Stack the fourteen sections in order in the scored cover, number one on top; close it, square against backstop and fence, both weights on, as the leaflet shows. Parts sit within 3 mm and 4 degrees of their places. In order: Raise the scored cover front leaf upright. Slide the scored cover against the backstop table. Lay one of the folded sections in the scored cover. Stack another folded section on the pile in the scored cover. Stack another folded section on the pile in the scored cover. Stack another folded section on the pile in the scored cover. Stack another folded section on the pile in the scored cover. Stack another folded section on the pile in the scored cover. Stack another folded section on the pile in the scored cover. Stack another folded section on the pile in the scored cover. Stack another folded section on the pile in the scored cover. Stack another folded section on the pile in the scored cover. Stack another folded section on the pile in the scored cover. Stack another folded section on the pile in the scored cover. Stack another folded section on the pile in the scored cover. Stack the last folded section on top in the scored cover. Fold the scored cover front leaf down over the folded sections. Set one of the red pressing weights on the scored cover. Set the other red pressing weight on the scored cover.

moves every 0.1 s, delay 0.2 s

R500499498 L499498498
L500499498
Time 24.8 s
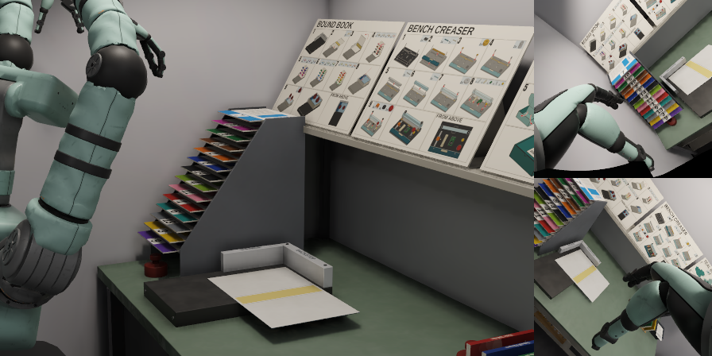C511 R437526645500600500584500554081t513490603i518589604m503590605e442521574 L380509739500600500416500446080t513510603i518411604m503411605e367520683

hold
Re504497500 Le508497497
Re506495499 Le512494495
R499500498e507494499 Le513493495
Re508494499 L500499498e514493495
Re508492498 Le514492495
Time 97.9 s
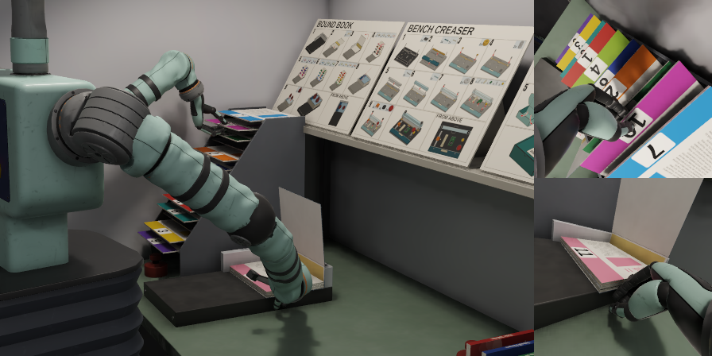C511 R507660702467581548549471582005t513530605i518548605m503548605e491586608 L467571791586529543526404512000t513464603i517454604m504453605e385572739

L460501481507501484500e452539482
L458499480506500486500e455533480
L461498477505501489500e459527479
L472497467503507493500e467517483
L486497457501514498500t502473485m500508497e475508489
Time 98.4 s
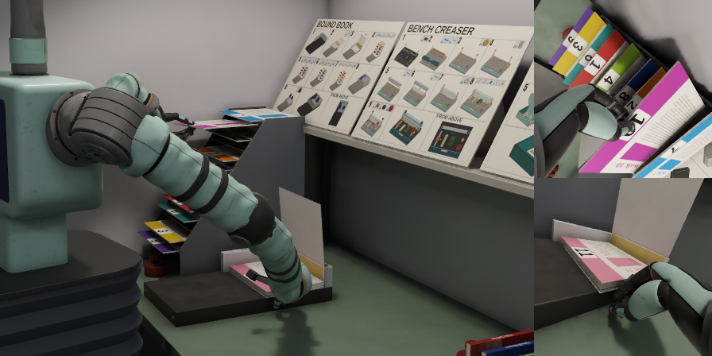C511 R507660702468581548549471582005t513530605i518548605m503548605e492586608 L446570780590499544499400499000t514465604i517454604m504455604e360592730

Ri502512503 L500497452499517501500e486501496
L509496450499518501500e495498501
L516496450499516502500e504497504
Ri502511502 L521496452499513502500e513496506
L526497454499508503500e522495508
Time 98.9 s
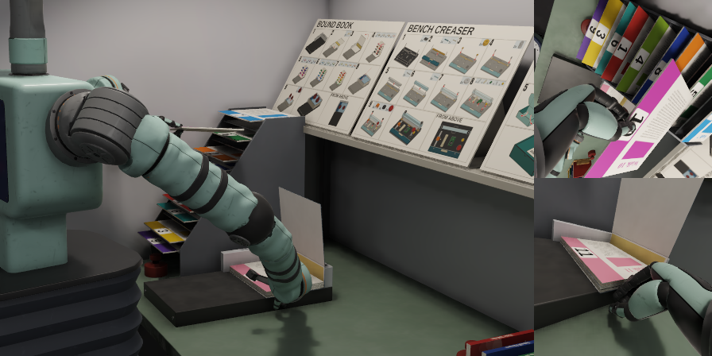C511 R507660702468581548550471582006t513530605i518549606m503548605e491586608 L447569753598499518499400500000t514465604i517454604m504456604e353593727

L528501457499503504500e529496507
L525516465500498503500e525508494
Ri502511501 L520531474500495501500e518522479
L517537478499494500500e513527472
L515540480499493501500e511526470
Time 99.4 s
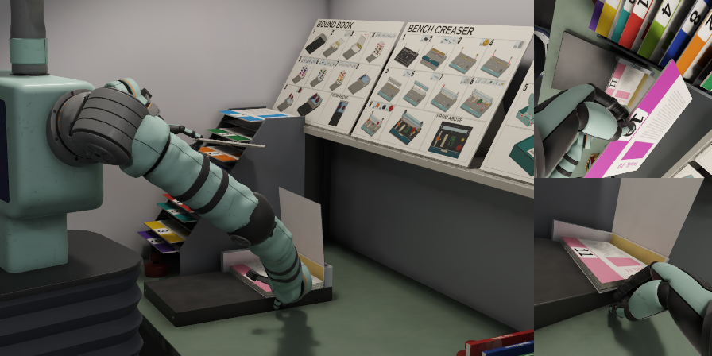C511 R507660702467581548549471582005t513530605i518548606m503548605e491586608 L462576732599504516504400500000t514465604i517454604m504456604e365597725

L514540483500493501500e509523470
L514540485500493501500e506519472
L513541487499493502500e505515474
L512542490499493502500e504512477
L511542493499494502500e503510480
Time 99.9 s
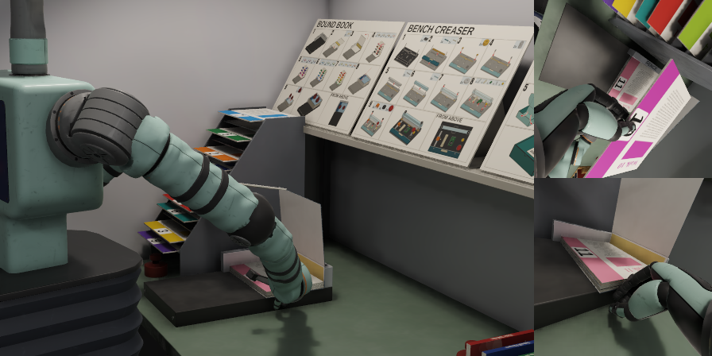C511 R507660702468581548549471582005t513530605i518548605m503548605e491586608 L471599722595507529506400502000t514465604i517454604m504456604e369608710

L510542495499494502500e503509483
Ri501511503 L509543497499494502500t501472485m500506497e504507485
L508543499499494503500e505505487
L507543500499494503500e506503489
L506540501499495503500e507503491
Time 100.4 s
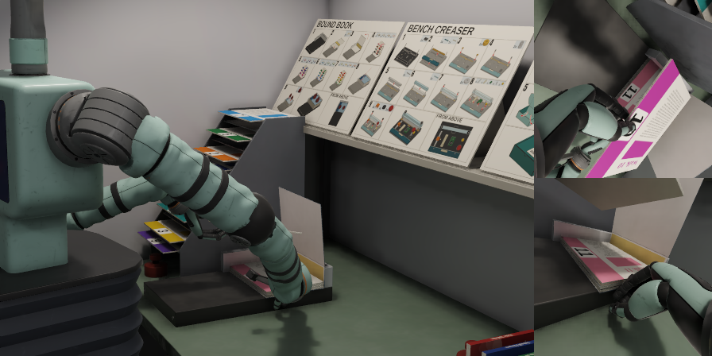C511 R507660702468581548549471582005t513530605i518548605m503548605e491586608 L477621720592510539510401504000t514465604i517454604m503456604e371612702

L502525501499497502500
L499508501
hold
Lt500472484
L499499502500500501500
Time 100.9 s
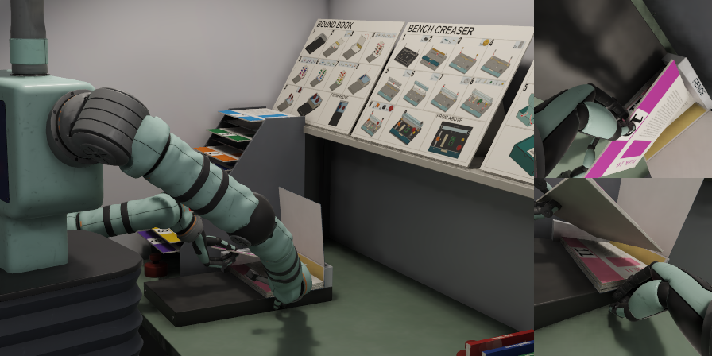C511 R507660702468581548549471582005t513530605i518548606m503548605e491586608 L480635719589514544513401506000t514465604i517454604m503456604e373614697

L502503504501499506500
L506507506501498512500
Ri502510501 L508510507499498514500e527491506
L508512508497499514500e527487513
L509512509495499513500e527485516
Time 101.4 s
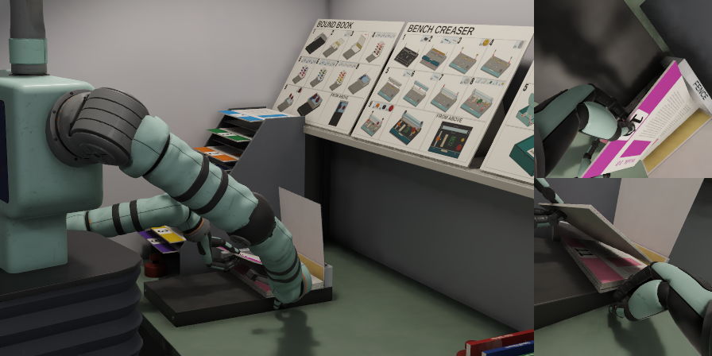C511 R507660702467581548549471582005t513530605i518548606m503548605e491586608 L482639722585527546527404506000t513465604i517454604m503455604e381612699

L509511509493499512500e527485515
L508509508492499509500e523486510
L507506507491499507500
Ri501511503 L507505507491500506500t502474485m502509495e519486508
L507504507491500505500t501480490i500514493m501507496e518484512
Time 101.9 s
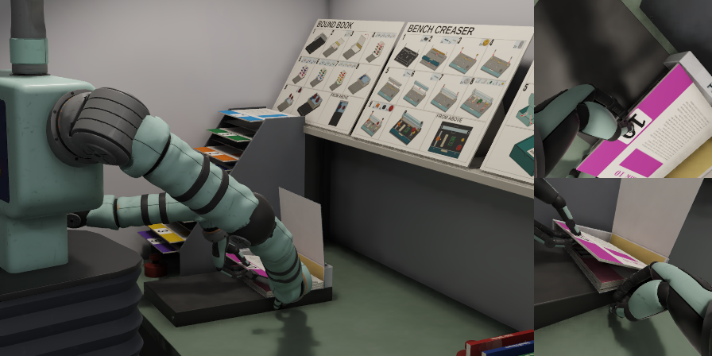C511 R507660702468581548549471582005t513530605i518548605m503548605e491586608 L487645726577547543544412517000t512464603i517453604m502454605e392605705

L504501505494500504500t500493498i500505498m500503499e514488508
L500499503497500504500t500501501i500500499m499501500
L499499501498500503500t500502500i500500499m500500499
L500499501498500503500t500502500i500499500m500499499
L500498501498500503500t500502499i500499500m500499499
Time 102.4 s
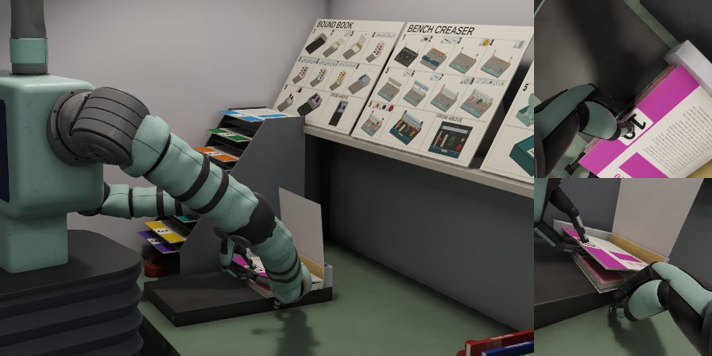C511 R507660702468581548549471582005t513530605i518548606m503548605e491586608 L490648727572559537552419527001t512465604i516451605m502451606e400599708

Ri502510502 L499498502499500503500t500504500i500498500m500498500
L499498501499500503500i500498500m499498500
L495498502498500503500e503495505
L476498508e481505512
L459499513
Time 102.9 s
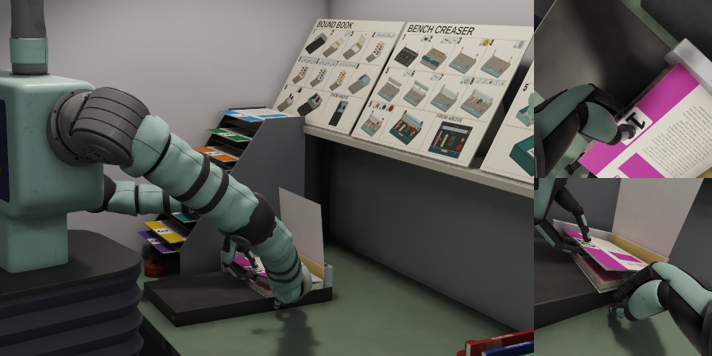C511 R507660702467581548549471582005t513530605i518548606m503548605e491586608 L490647727569564535557423529008t511469604i516448605m502448606e403597708

L469499510
Ri501510502 L488499504t501502500i501501500m501500500
Lt501503500
Lm501500500
Lm501500500
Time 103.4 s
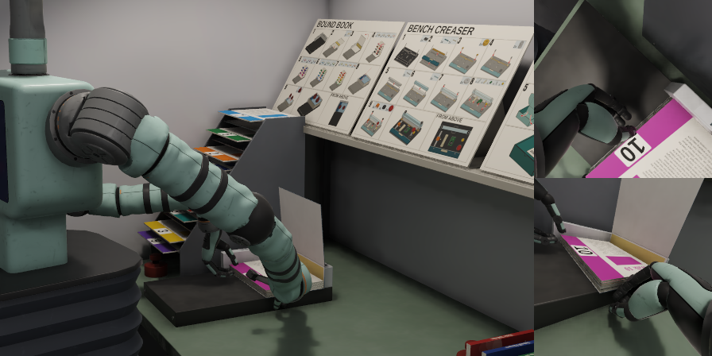C511 R507660702468581548550471582005t513530605i518548605m503548605e492586608 L478647731568564535557423529010t512471604i517448605m502448606e392601713

Lt500501501
hold
L498498500
hold
hold
L497493490501501501500
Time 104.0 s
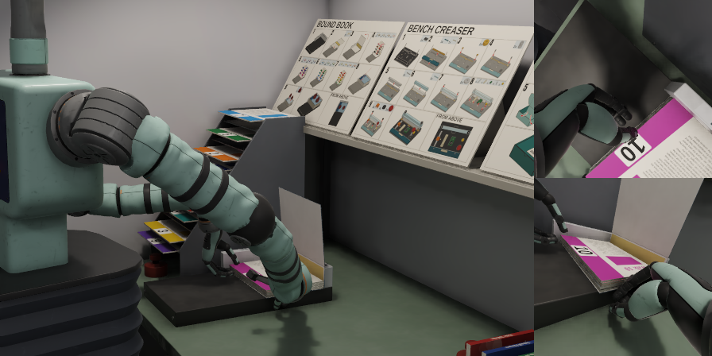C511 R507660702468581548549471582005t513530605i518548605m503548605e492586608 L479647731568564535557424529012t512473605i517449605m503448606e392601713

R497497504 L493487481502502501500
L478485488504501499500
L462486500506501497500
L454486506507501495500
L452486508508501495500e449507503
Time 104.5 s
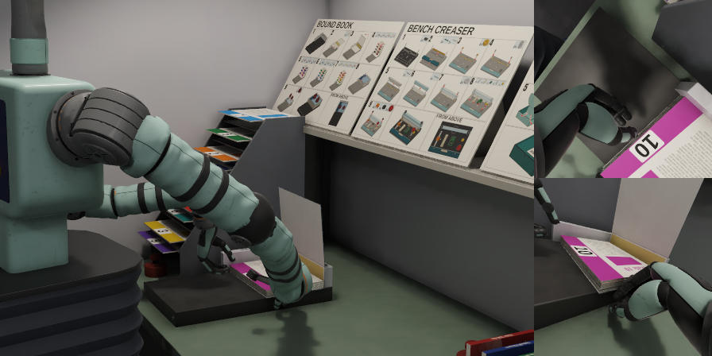C511 R507660702467581548549471582005t513530605i518547605m503548605e491586608 L472642726569562537557422524012t512473605i517449605m503448606e382604713

L452487508508501495500
L453488509508500495500
Ri501512502 L455491512506500496500
L458494517504500497500e453489505
L461498523501500498500e458485505
